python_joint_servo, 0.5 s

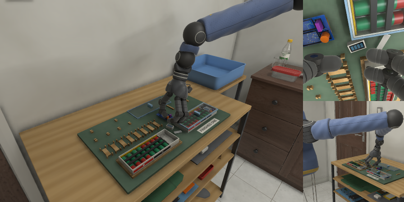R joints 106 50 -120 113 -53 14 -11, 699 -205 52, -3 35 -94, -96 24 12, 33, tips 0 -29 159, 15 27 160, -15 27 160. Torso joints 638. Base. Camera 288 308 520, 61 -61 -50, -70 -71 1
arm.servo_j([1.857, 0.865, -2.090, 1.967, -0.924, 0.241, -0.197])
arm.gripper.move(0.033)
arm.move_thumb(0.000, -0.029, 0.159)
arm.move_index(0.015, 0.027, 0.160)
arm.move_middle(-0.015, 0.027, 0.160)
torso.move(0.638)
base.move(0.000, 0.000, 0.000)

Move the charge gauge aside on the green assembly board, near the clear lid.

arm.servo_j([1.838, 0.872, -2.088, 1.952, -0.898, 0.306, -0.324])
arm.move_middle(-0.015, 0.027, 0.161)
